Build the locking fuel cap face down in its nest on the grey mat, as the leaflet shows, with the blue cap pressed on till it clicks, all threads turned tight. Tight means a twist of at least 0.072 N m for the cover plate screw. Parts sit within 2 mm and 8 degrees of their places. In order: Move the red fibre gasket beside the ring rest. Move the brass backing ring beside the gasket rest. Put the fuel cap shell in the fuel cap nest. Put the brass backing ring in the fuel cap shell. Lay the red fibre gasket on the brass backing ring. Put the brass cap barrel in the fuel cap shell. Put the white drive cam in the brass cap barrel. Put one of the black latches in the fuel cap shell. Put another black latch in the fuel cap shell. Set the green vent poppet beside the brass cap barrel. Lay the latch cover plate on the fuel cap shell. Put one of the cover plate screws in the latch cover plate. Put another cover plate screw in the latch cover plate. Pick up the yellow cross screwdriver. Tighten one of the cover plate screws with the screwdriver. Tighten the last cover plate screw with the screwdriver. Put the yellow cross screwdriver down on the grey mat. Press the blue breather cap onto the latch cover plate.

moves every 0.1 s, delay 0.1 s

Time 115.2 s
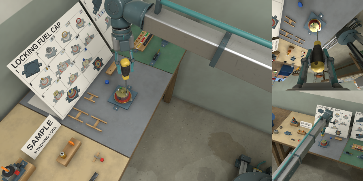C555 R493653386508595469596501528032e511601391

hold
hold
hold
R500501500
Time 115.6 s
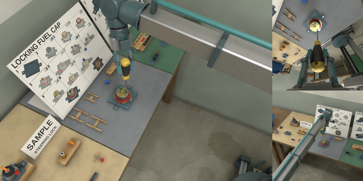C555 R493653386512595470592501539032e508601391

R500504500
R500506500500504500500
R500506500500525500500
R500504500500549500500
R501502500500568500500
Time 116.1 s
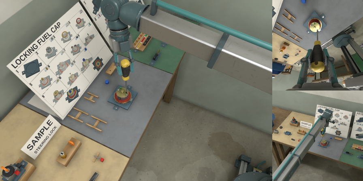C555 R493654386510595470594500534032e508602391

R501502500500578500500
R500502500500582500500
R500502500500584500500
R500502500500583500500
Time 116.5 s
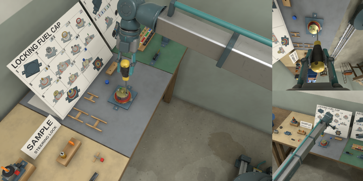C555 R493654386486595471591501460032e522602389

R500502500500582500500
R500502500500580500500
R499502500500578500500
R500502501500577500500
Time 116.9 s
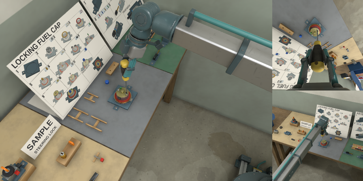C555 R493654386469595492527501404032e532602378

R499502500500577500500
R500502501500577500500
R499502500500577500500
R500502501500577500500
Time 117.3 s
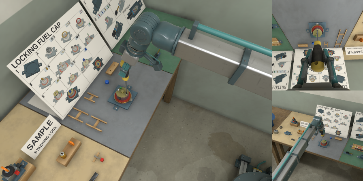C555 R493654386473595517448500415032e530602365

R500502500500579500500
R500502500500581500500
R499502500500583500500
R499502500500584499500
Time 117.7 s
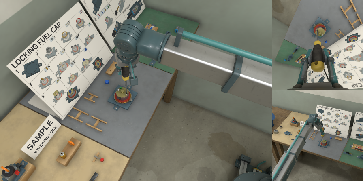C555 R493655386494595531402500481032e519602359

R499502501500585499500
R500502501501585499500
R500502501501585499500
R500500500501575499500
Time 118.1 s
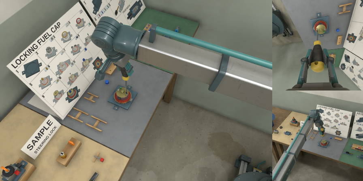C555 R493655386521595523424501565032e504602363

R500497500501552499500
R500494500501519500500
R501494500500479500500
R501495500500448500500
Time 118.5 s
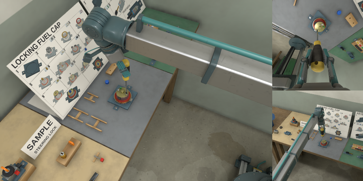C555 R492654386532595506478501598032e497602372

R500498499500428500500
R500499500501420500500
R500499499501417500500
R500499500501417500500
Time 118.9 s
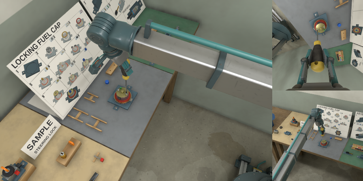C555 R493653386521595523425501566032e504601363

R500500500501417500500
R500500500501417500500
R500499500501419500500
R500499499501421500500
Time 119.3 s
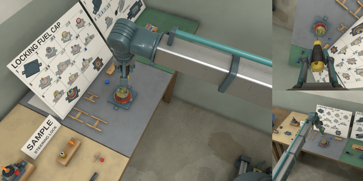C555 R493653386495595531401500483032e519601359

R500499500501423500500
R501499500501424500500
R501499500500424501500
R500499500500423501500
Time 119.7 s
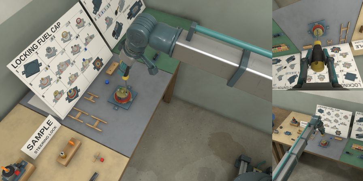C555 R493653386474595518447501415032e530601365

R500499501500423501500
R500500500500422500500
R500500501500420500500
R500500500500418500500
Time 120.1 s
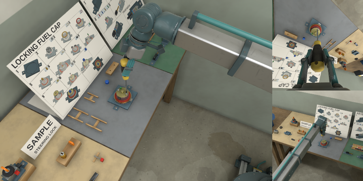C555 R493653386469595492525501403032e532601378

R500499501500417500500
R500499500499416500500
R500499500499416500500
R500500500499416500500
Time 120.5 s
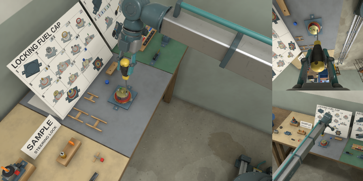C555 R493653386486595472591501458032e522601389

R500500500499432500500
R500499500499456500500
R500499500
hold
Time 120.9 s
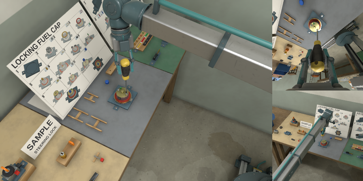C555 R493653386510595469595500533032e509601391

hold
hold
R500501500
R500504500
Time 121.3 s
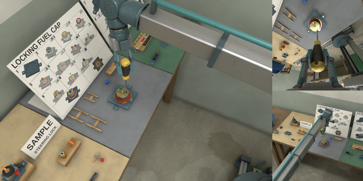C555 R493653386512595470592501539032e507601391

R500506500500504500500
R500506500500525500500
R500504500500549500500
R500502500500568500500
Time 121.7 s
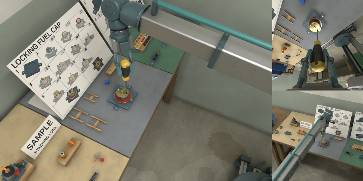C555 R493654386509595469596500528032e508602391

R500502500500578500500
R500502500500582500500
R500502500500584500500
R500502501500584500500
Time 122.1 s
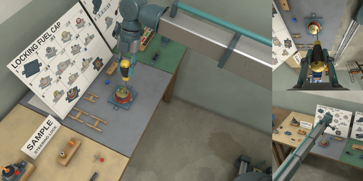C555 R493654386483595472587501450032e522602389

R500502501500582500500
R499502501500580500500
R499502501500578500500
R500502501500578500500
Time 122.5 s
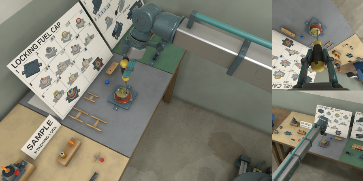C555 R493655386468595495517501401032e532602378

R500502501500577500500
R500502501500577500500
R500502501500577500500
R500502501500578500500
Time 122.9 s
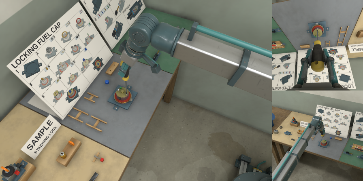C555 R493655386475595519440500420032e530602365

R500502501501580500500
R500502500501582500500
R500502500501583500500
R500502500501584500500
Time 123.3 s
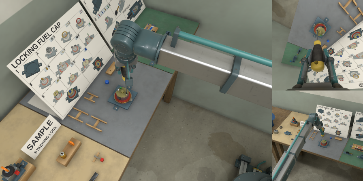C555 R493655386498595532400500493032e519602359

R500502501500584500500
R500502501500584500500
R500502501500584500500
R500500500500575499500
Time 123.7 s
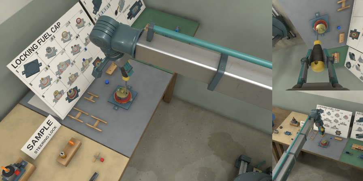C555 R493655386524595521432501573032e504602363

R500497500501552499500
R500494500501520499500
R501494500500480500500
R500495500500448500500
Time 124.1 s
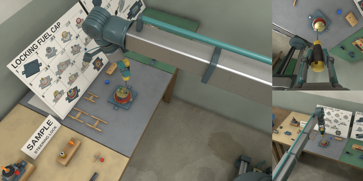C555 R493654386532595507476501597032e498602372

R500498499500428500500
R500499500501420500500
R500499500501418500500
R500499500501417500500
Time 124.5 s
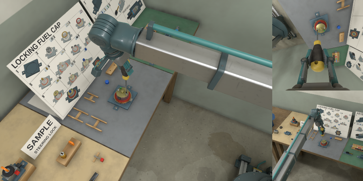C555 R493653386519595526418501557032e504601363

R500500500501416500500
R500500500501417500500
R500499500501419500500
R499499499501421500500
